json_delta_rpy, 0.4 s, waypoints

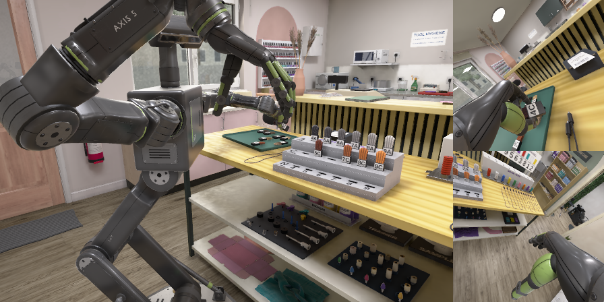R 288 -423 352, 0 0 -100, 100 0 0, 96, tips 15 -12 123, 21 106 124, 4 106 125, -13 107 122, -28 104 102. L 430 512 140, 19 45 -88, -38 -79 -48, 16, tips 15 -25 124, 16 -68 125, 6 -44 67, -9 -41 60, -21 -41 54. Base. Camera 297 -912 421, -10 95 -28, 99 10 -2

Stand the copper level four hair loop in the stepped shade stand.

{"right": {"position": {"x": 1.0, "y": -0.5, "z": -1.0}, "rotation": {"roll": 0.0, "pitch": 0.1, "yaw": 0.0}}, "left": {"position": {"x": 43.8, "y": -56.1, "z": 18.7}, "rotation": {"roll": 7.0, "pitch": 10.1, "yaw": -12.3}, "grip": 0.00, "thumb": {"thumb_x": 0.8, "thumb_y": -4.7, "thumb_z": -0.9}, "index": {"index_x": -0.3, "index_y": 5.1, "index_z": -0.8}, "middle": {"middle_x": 0.0, "middle_y": 0.0, "middle_z": -0.1}, "ring": {"ring_x": -0.1, "ring_y": -0.2, "ring_z": -0.1}, "little": {"little_x": 0.3, "little_y": 0.0, "little_z": -0.1}}}
